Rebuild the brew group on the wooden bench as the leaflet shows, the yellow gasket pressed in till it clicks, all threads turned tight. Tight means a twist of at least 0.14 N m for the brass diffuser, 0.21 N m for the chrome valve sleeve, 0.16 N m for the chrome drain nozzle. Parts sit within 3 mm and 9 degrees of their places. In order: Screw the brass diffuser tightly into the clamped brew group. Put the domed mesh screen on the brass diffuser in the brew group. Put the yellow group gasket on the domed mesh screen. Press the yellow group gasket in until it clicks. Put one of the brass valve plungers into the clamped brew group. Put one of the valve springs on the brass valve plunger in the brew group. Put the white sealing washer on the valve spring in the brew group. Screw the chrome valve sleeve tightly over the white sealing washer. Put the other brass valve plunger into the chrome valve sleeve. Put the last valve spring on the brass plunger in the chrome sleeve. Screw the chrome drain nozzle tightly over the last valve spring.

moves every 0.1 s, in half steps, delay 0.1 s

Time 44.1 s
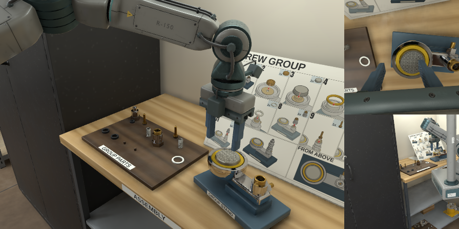C528 R531589389502600507571503430061e444513393

R448508592524472487500e444466519
R447510594524472487500e447468515
R447510596524472486500e451472512
R450512592522474485500
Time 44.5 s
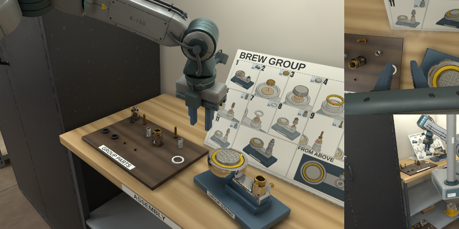C528 R520590409507597525584507447032e432506397

R451514587520476485500
R455516581518478484500
R463522565516482487500e475496510
R471526550513486491500e484506513
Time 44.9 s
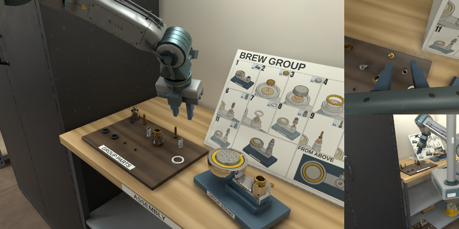C528 R509593428512591541593503464032e423501399

R481532532508490492500
R489532520505494495500
R496522507
hold
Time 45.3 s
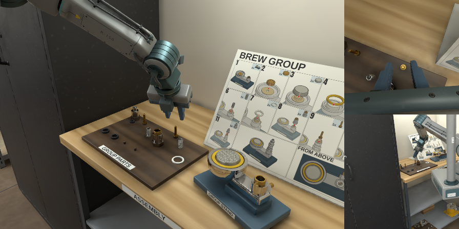C528 R504599436514587548596500471032e421503401

R500500500
hold
hold
hold
